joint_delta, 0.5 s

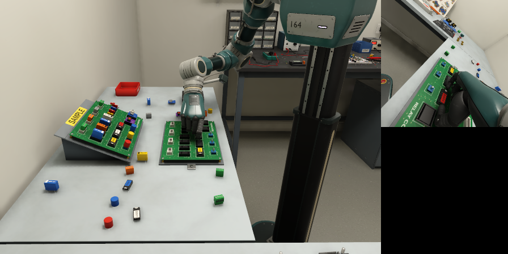R joints -29 34 5 125 55 -64 -39, 309 -195 19, 0 1 -100, 64 77 0, 27, tips 17 18 107, 16 75 108, 7 44 67, -10 41 59, -22 41 53. Torso joints 826. Base. Camera 876 419 456, -59 -68 -44, -76 65 1

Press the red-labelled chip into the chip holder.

R498503505508503496505501t499499500i500501500m500499507r500500505l500499505 B500500500
